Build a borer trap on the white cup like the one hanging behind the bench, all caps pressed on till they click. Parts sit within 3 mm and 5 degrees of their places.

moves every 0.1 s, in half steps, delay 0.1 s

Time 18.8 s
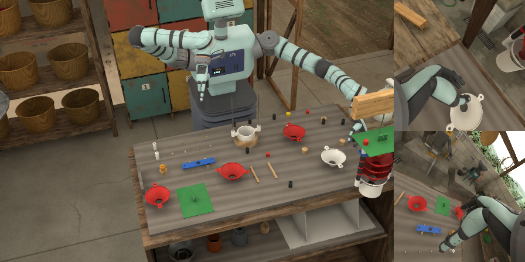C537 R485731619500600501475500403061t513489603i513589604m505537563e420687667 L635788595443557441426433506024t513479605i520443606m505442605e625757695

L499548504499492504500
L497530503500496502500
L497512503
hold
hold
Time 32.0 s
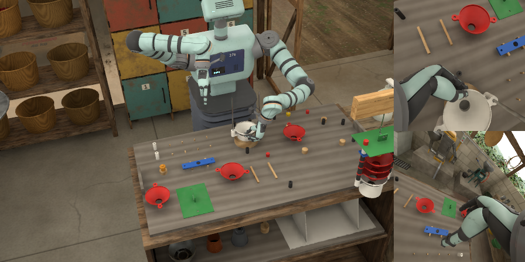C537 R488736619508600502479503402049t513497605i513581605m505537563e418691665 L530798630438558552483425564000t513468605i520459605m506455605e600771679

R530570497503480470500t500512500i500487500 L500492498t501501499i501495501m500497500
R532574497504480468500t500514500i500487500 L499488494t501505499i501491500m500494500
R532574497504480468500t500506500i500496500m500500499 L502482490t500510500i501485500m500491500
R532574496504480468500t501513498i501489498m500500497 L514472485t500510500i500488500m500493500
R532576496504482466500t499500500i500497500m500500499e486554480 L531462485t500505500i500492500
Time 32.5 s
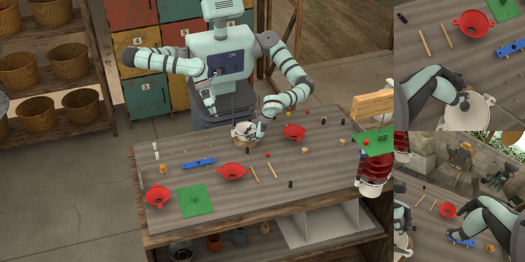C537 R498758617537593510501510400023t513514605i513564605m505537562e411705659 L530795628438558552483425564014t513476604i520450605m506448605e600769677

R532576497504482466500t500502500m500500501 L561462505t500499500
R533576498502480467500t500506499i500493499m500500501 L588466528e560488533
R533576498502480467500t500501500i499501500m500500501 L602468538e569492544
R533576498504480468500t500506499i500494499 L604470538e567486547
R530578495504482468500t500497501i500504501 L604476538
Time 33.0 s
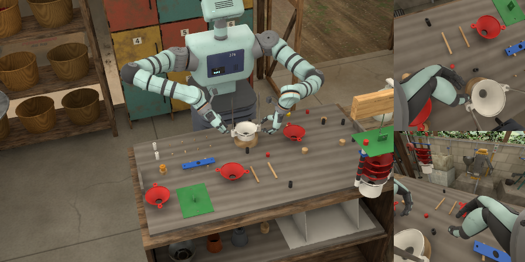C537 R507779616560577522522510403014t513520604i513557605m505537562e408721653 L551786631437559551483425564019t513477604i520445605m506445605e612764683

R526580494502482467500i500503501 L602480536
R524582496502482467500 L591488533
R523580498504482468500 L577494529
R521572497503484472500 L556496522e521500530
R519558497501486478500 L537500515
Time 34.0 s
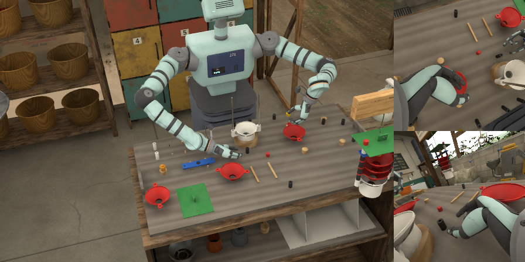C537 R518809615578546542548500412018t513518605i513560606m505537562e419748644 L579784641438558552483425564019t513477604i520445605m506445605e629759701

hold
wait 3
L498496501
hold
L500498502
hold
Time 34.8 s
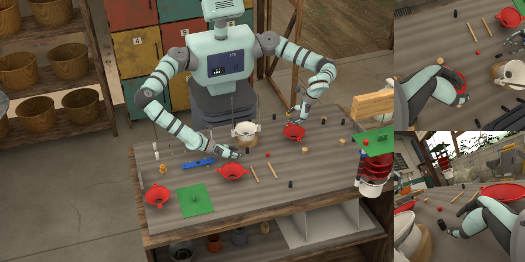C537 R518809615578547542547500412018t513518605i513560606m505537562e419748644 L578784641438558552483425564019t513477604i520445605m506445605e629759701

hold
R508498510
R517500516498498500500
R526500519
R530502520
R528502519
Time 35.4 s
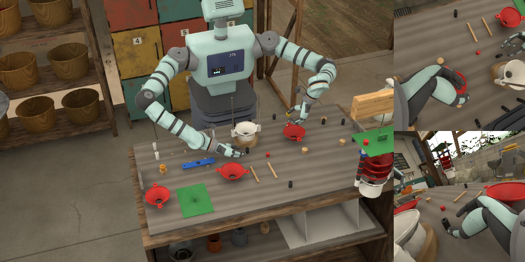C537 R521810617577547543548500412018t513518605i513560606m505537562e420751644 L578784641438558552483425564019t513477604i520445605m506445605e629759701

R524502518
R517500513
R510498509
hold
R501498504
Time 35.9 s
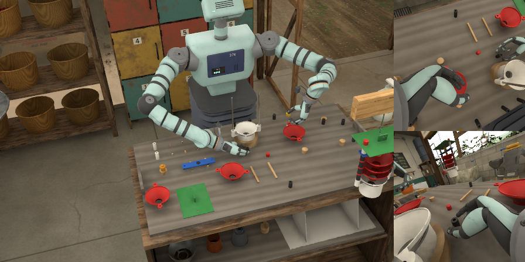C537 R527811620577547542548500412018t513518605i513560606m505537562e421758644 L578784641438558552483425564019t513477604i520445605m506445605e629759701

hold
hold
hold
Lt500503501i500495501m499503498
Lt500513502i498484502m499513488
Lt500525501i497475501m499519472
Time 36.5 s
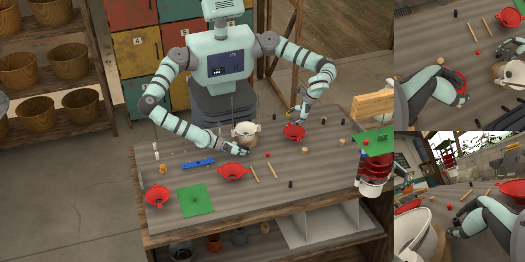C537 R528811621578547542548500412018t513518605i513560606m505537562e421758644 L578784641438558552483425564020t513477604i520444606m506446605e629759701

Lt500529499i494473498m500515466
Lt500522497i494481496m500506473
Lm501500487
Lm501500495
Lm500499496
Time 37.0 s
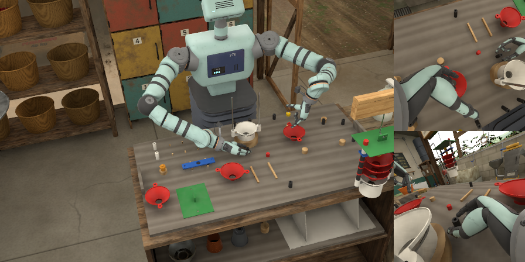C537 R528811621578547542548499412018t513518605i513560606m505537562e421758644 L578784641438558552483425564058t513509604i513411604m505464566e629759701

Lt500501500
Lm500499498
hold
hold
Rt500504500i500497500 L498500510496504501500t500497501i500508502
R498496501t500510500i500491500 L496502517491508504500t500492501i500513501
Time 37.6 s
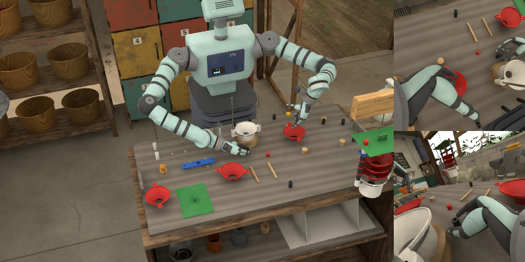C537 R528811621578547542548499412018t513518605i513560606m505537562e421758644 L578784641438559552483425564060t513510603i513411604m505463563e629759701

Rt500504500i500495500 L496506526484512506500t500489501i500516501
Rt500507498i500494498m500500498 L496510534480516505500t500488500i500512500
Rt500503500i500496500m499500500 L494512540478520507500t500489500i500512500
Rt500504500i500496500m500500501 L493514544475522508500t500488500i500512500
Rt500498500i500501500m500500501 L493516544473522508500t500487500i500505500e501552548
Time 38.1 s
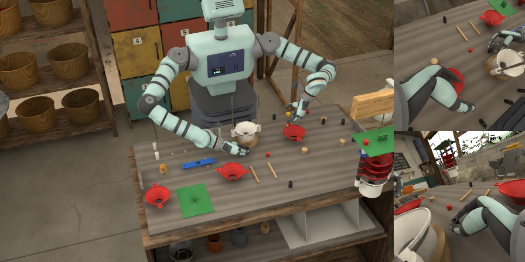C537 R527811620578547542548499412005t513526604i513552605m505537561e421758644 L577787648441563550496436576037t513496604i513430605m505463563e631766709

Rt500503498i500497498m500500499 L493516544473522508500t500489500i500505500e494556548
Rm500500497 L491516543475522510500t500499500i500504500m500500499
Rt500505499i500496499 L493518544475522508500t500499500i500508499m500500497
Rm500500497 L493518544473522508500t500498500i500501500m499500500
Rm500500497 L493516546473522508500i500502500m500500501
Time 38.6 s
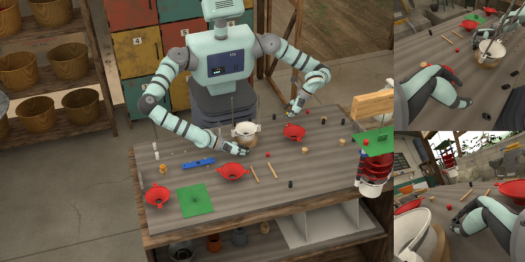C537 R527811620578547542548499412004t513527604i513551605m505537560e421758644 L576793661447572544519460590020t513486605i513442605m505463561e631780724

R492496498 L493518544475522508500t500494499i500503499m500500499
R479494493m500500497 L492522541475522508500t500498500i500498500m500500501e470552546
R463490483 L492522539475522508500m500500501e462554546
R452482478500498500500 L493522537475522508500
R462446487500488500500 L494522533478520507500
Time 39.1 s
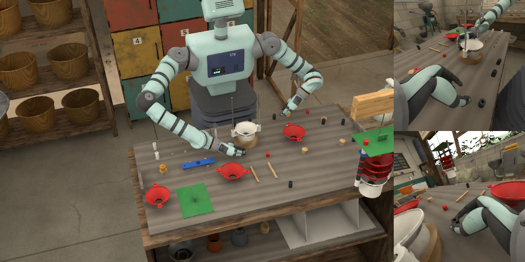C537 R522809617578547542548499412004t513527604i513551605m505537556e420753644 L574799672449578536540485590017t513482605i513440605m505463562e624794739

R480412499500476502500 L495520530482518506500
R492394508500470502500 L497514522486512505500
R499388514501468502500 L499508514491508502500
R500388516502468500500 L500502508496504501500
R500388516500468500500
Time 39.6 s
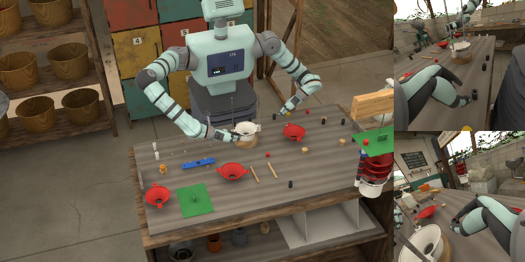C537 R517785618565547559567500426004t513527604i513551605m505537556e424725643 L574804677449581531552500586017t513482605i513439605m505463562e616801748

R500388516500466500500
R500388516500466500500
R500388516500468500500
R499390520500468500500
R498398534500466500500
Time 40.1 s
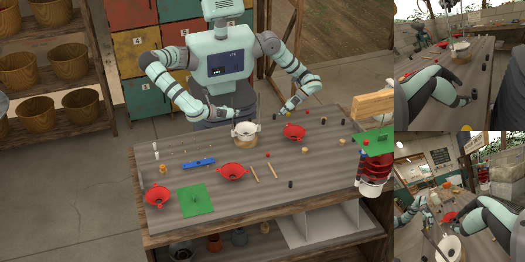C537 R516755623545547576586500449004t513527604i513551605m505537556e430706647 L574804677449581531552500586017t513482605i513439605m505463562e616801748

R494414548502466500500
R490456555502474499500
R490496557500482498500
R492512541
R495514521
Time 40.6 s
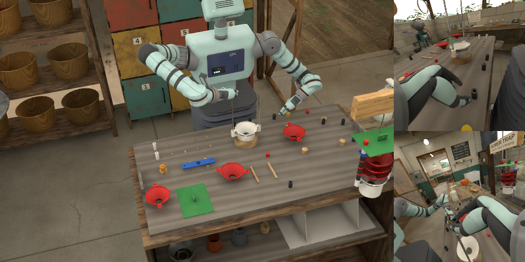C537 R514742636525547584596500471004t513527604i513551605m505537556e430699651 L574804677449581531552500586017t513482605i513439605m505463562e616801748

R496508509500498500500
hold
R500498502
hold
L498498501
R498498500 L493502504
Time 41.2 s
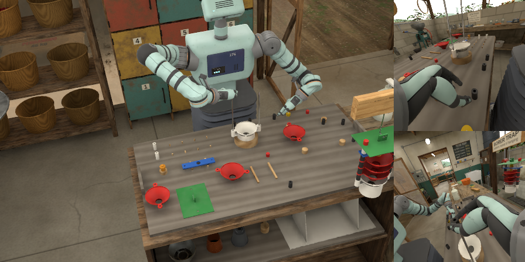C537 R514744638525547585596500472004t513527604i513551605m505537556e429700651 L574804677449581531552500586017t513482605i513439605m505463562e616801748

R499500498 L485508509
R498502500 L481516512500502498500
R498502501 L480518514
R497506503 L483516512
R499508504 L483514512e477518509
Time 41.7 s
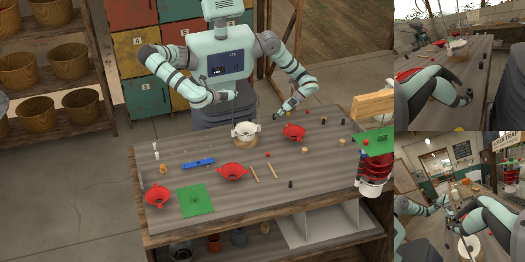C537 R514745637525547585596500472004t513527604i513551605m505537556e429700651 L571807679450581531552500585017t513482605i513439605m505463562e613804750

R500510502 L487510509
R498512501 L492504506
R500516502 L495502503
R500524502
R500532502
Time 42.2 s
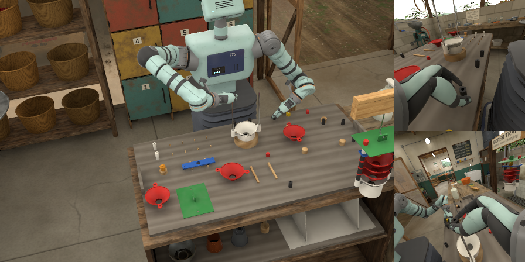C537 R514748637525547585596500472004t513527604i513551605m505537556e430702650 L567810681450581531552499585017t513482605i513439605m505463562e610806752

R500542502 L500496502
R500558502e513526483
R500572502e515530481
R499578504
R498580501
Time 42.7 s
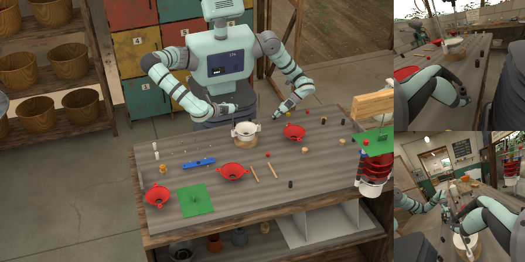C537 R514764637525547585596500472004t513527604i513551605m505537556e432709646 L567810681450581531552499585017t513482605i513439605m505463562e610806752

R498582501
R499578504
R499564504
R500550502
R500532502
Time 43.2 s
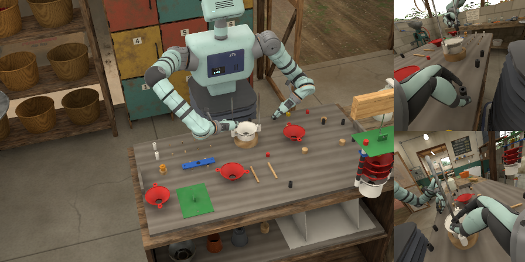C537 R514786637525547585596500472004t513527604i513551605m505537556e435722640 L567810681450581531552499585017t513482605i513439605m505463562e610806752

R500516502
R499506504
hold
R498498501
hold
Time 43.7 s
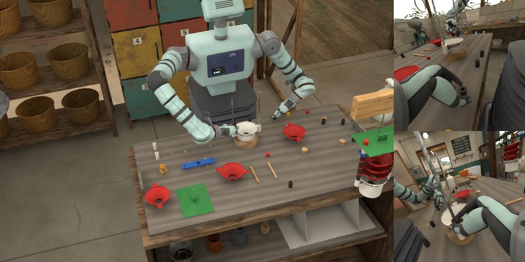C537 R514791637525547585596500472004t513527604i513551605m505537556e436725639 L567810681450581531552499585017t513482605i513439605m505463562e610806752

Rt501503499 Lt500497500i500502500
Rt500501500i500499500 Lt500491500i500507500
R500498502t500499500i500501500 L500498500t500489500i500511500
Rt500499500i500501500 Lt500498500i500502500
R498496501t500498500i500502500 Lt500494498i500505498m500500498
R498494500t500497500i500503500 Lt500498499i500503499m500500499
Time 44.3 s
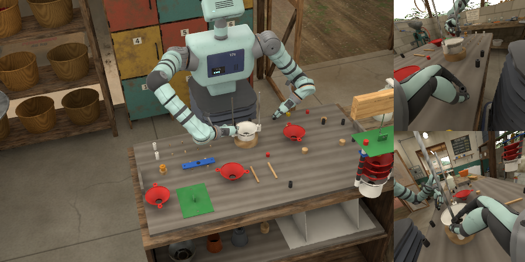C537 R514791637525547585596500472006t513526604i513552605m505537556e436725639 L567810681450581531552499585006t513474605i513447606m505463562e610806752

R499494498t500496500i500504500 Lt500495499i500506499m500500498
R496494493t500496500i500504500m500499502 Li500504500m500500498
R493490486t500496500i500504500m500500504 Lm500500497
R490484475m500500504
R482480465m500500504 Lm500500498
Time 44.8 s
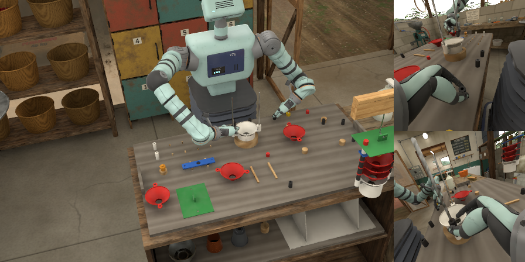C537 R513789634525547585596500472014t513521604i513558605m505536558e436725639 L567810681450581531552499585004t513472604i513448605m505463559e610806752

R458478461 Li501504499
R437476462m500500502 L500496502
R424478465 L498488501t500496499i501505499m500500499
R421482470 L498476501
R430488474m500500501 L496458499498502500500t500495499
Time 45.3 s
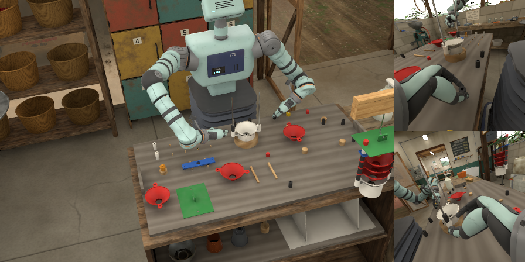C537 R498784623525547584596500472015t513520604i513559605m505536562e431725641 L567809681450581531552499585004t513472604i513449605m505463557e610806752

R444494478 L493440494498504500500
R458500486 L486422480500512500500m500500499e544462431
R473500491 L479408468500518502500e545452400
R486500497 L476400463500520502500e541442391
L474400463500520502500e533434391
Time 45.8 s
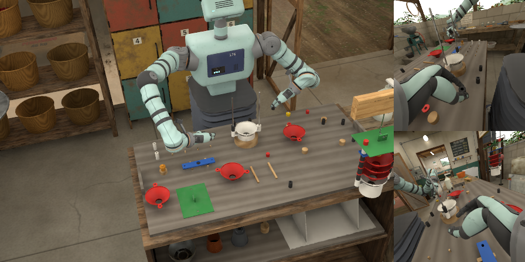C537 R486784619525547584596500472015t513520604i513559605m505536562e426726642 L565792676453581535559500580004t512472604i513449606m505463556e621797737

L474400465500520502500e520428394
R499496504 L474400465500518502500e508428399
L474400465500518502500e498426401
L472402464500520500500e488424406
L472402462500520500500t501494498i500506498e481420411
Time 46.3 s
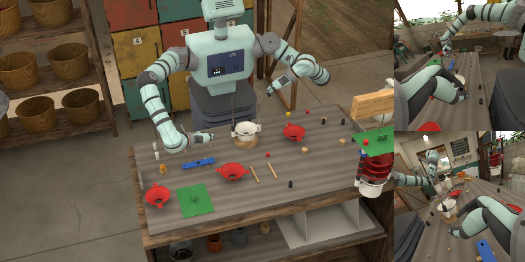C537 R486784618525547585596500472015t513520604i513559605m505536562e425726642 L558765666460581543573500568003t512472604i513449605m505463556e626776708

L473404460498520501500e473420419
L466414453498520501500e458428420
L460428445500520502500
L460466445500514500500
L466502453498508500500
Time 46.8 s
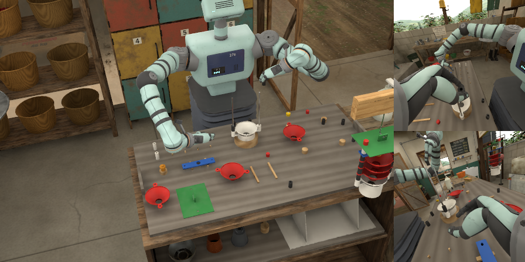C537 R485784618525547585596500472015t513520604i513559605m505536562e425726642 L548740651470581551586500550002t513471604i513450605m505463556e617755685

L479516470498504501500
L491516487
L498510500
L501502502
hold
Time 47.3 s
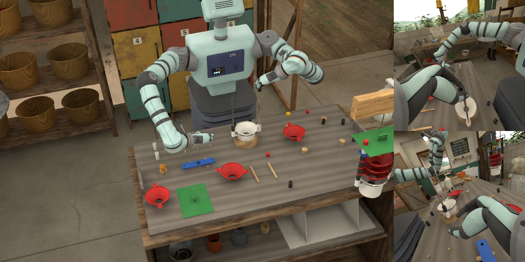C537 R485784618525547585596500472015t513520604i513559605m505536562e425726642 L544744645472581552588500548002t513471604i513450605m505463556e610754679

hold
hold
hold
R501496502
R503496503
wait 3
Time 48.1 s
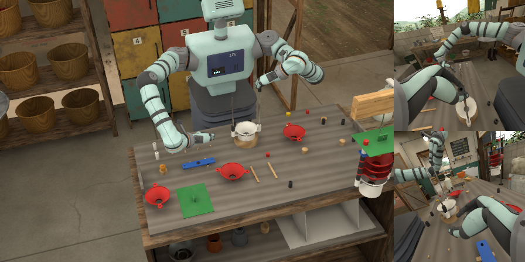C537 R486784618525547585596500472015t513520604i513559605m505536562e425726642 L544744645471581551588500548002t513471604i513450605m505463556e610755679

L501498506496500501500
L501498511493500502500
L502500509
L501504504
L500506502
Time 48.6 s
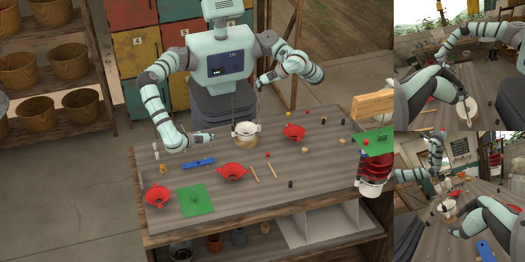C537 R486784618525547585596500472015t513520604i513559605m505536562e426726642 L544744646471582549588503548002t513471604i513450605m505463556e611756680

L500508502
L501510502
L501512502
L501516504t501495499
L499524504e493526502
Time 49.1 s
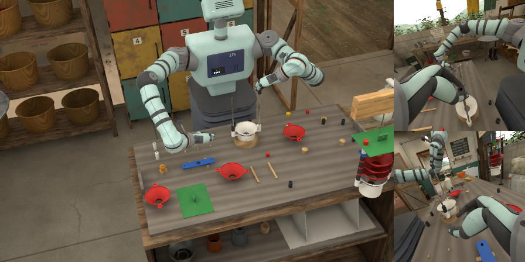C537 R486784618525547585596500472015t513520604i513559605m505536562e426726642 L544748646471582549588503548002t513471604i513450605m505463556e611758681

L500532502e491532504
L501542502
L501558502
L501572502
L500578502e486560521
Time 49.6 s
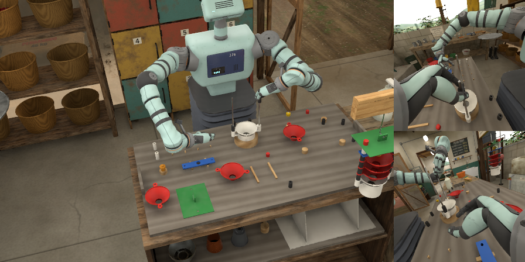C537 R486784618525547585596500472015t513520604i513559605m505536562e426726642 L544759646471582549588503548002t513472604i513450605m505463556e610767684

L500580502e482562522
L501582502
L501578502
L501564502
L501550502
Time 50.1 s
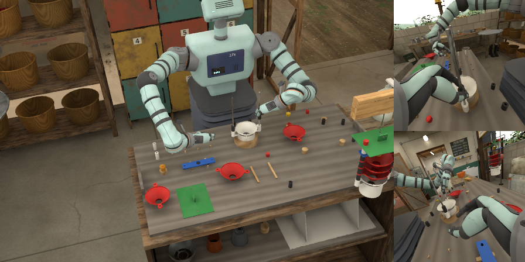C537 R486784618525547585596500472015t513520604i513559605m505536562e426726642 L544784646470582549588503548002t513472604i513450605m505463556e607783691

L499532504
L500518502e488516505
hold
hold
hold
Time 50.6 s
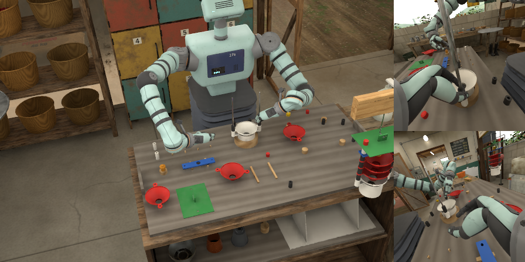C537 R486784618525547585596500472015t513520604i513559605m505536562e426726642 L544791646471582549588503548002t513472604i513450605m505463556e604789694

hold
L501498504t501496499i501504499
L501500504t500499500i500501500
L501498502t500501500i500499500
L500494500t500501500i500499500
L502494499t500502500i500498500
L502494499t500502500i500498500
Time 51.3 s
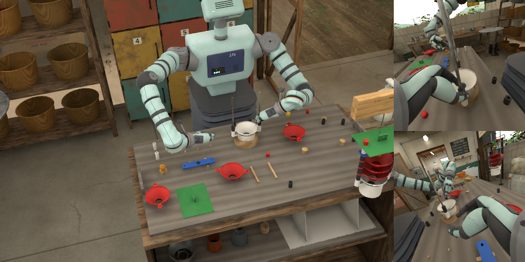C537 R486784618525547585596500472015t513520604i513559605m505536562e426726642 L545791646471582549588503548004t513473605i513449605m505463556e605788693

L505492495t500506500i500494500m500500501
L509490488t500506500i500494500m500500502
L516484475
L528480464500498500500m500500502
L547478458500492500500m500500504
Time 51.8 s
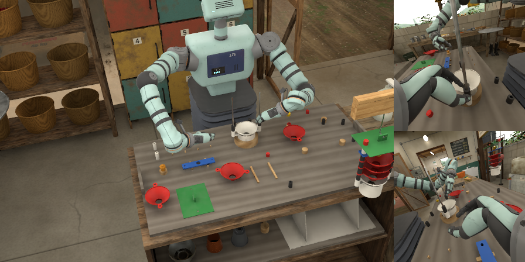C537 R486784618525547585596500472015t513520604i513559605m505536562e426726642 L547788642471582549588503548014t513479605i513442605m505463558e605785691

L568478457500488500500t500501500m500500504
L578480460500484500500e515470491
L582482461500482500500e512472493
L582486461500482498500e513468489
L578490461500484498500
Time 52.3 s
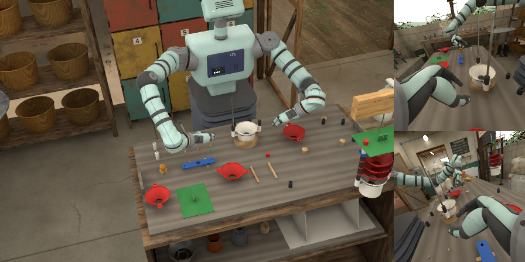C537 R486784618525547585596500472015t513520604i513559605m505536562e426726642 L565783629465581546581503558015t513480604i513441605m505463562e609777688

L568496465500486498500
L559500471500486498500
L544500480499490498500
L528500488498494500500
L513500497
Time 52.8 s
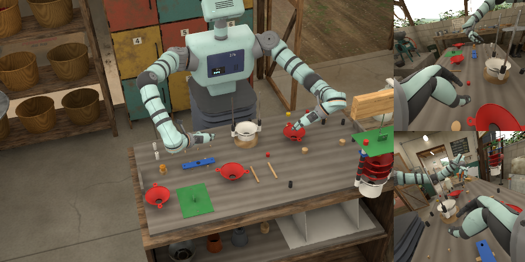C537 R486784618525547585596500472015t513520604i513559605m505536562e425726642 L582783620460581542573501568015t513480604i513441605m505463562e611769685

hold
hold
hold
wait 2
Lt500503501i500495501m500500504
Lt500512501i500486501m499496519
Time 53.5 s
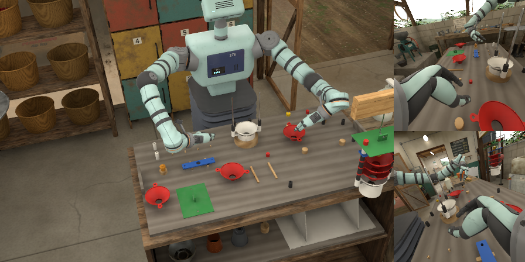C537 R486784618525547585596500472015t513520604i513559605m505536562e425726642 L584783619459581541573502569015t513480605i513441605m505463562e611769685

Lt500522501i503480501m499477537
Lt500526498i505478499m499459537
Lt500519497m501452523
Li504490497m501471507
Lm501483500
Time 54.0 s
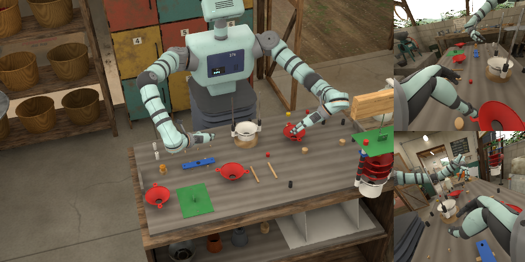C537 R486784618525547585596500472015t513520604i513559605m505536562e426726642 L584783619459581541573502569072t512506604i517416606m504427605e611769685

Li502497499
hold
hold
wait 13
L495500505501502494500t500493501i500506501m500503500
L490506508505504487500t500487501i500512501m500509500
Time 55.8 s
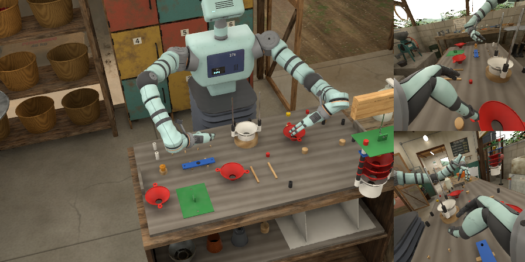C537 R486784618525547585596500472015t513520604i513559605m505536562e425726642 L584783619459581541573502569080t512510603i520411604m505411605e611769685

L485510513509508482500t500484501i500514501m500513500
L480512516510510478500t500487500i500512500m500512500
L475516518511512472500t500487500i500512500m500512500
L472520520514514468500t500486500i500511500m500512500
L472520520514514468500t500488500i500512500m500512500
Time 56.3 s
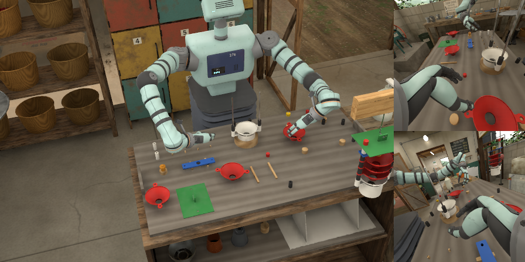C537 R486784618525547585596500472015t513520604i513559605m505536562e426726642 L580788622479584550576482562051t513491604i520429605m505426605e610767683

L472520520512514468500t500495500i500505500m500512500
L472522520512514468500t500497500i500506500m500505500
L474522520514514468500t500498500m500505500
L474522520514514468500m500501500
L475524518514514470500t501495499i500503499m500503499
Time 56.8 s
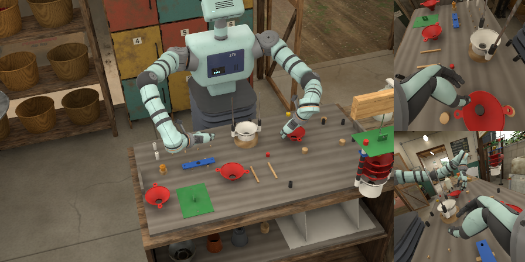C537 R486784618525547585596500472015t513520604i513559605m505536562e426726642 L573794628512578562573451547028t513481604i520441606m505440605e606763679

L478522515511514474500t500499500i500501500m500501500
L484520515508512477500t500496499i500503499m500502499
L489514512506508483500t500501500i500499500m500500501
L494508509505504489500i500499500
L497502505
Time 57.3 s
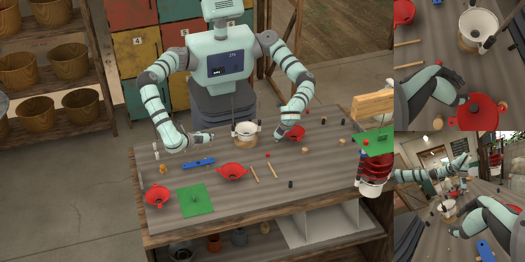C537 R486784618525547585596500472015t513520604i513559605m505536562e426726642 L569800631535566566565432534021t513477604i520444605m505442605e599761675

hold
hold
hold
L506504508
L512510511
L516514512
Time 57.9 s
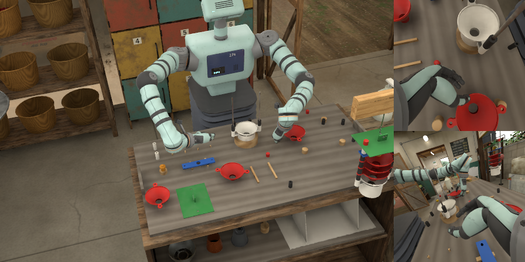C537 R486784618525547585596500472015t513520604i513559605m505536562e425726642 L569802632538564567562429532024t513479604i520443605m505442606e599761674

L517516513500502502500
L517516513
L514512512
L510508509
L507504506
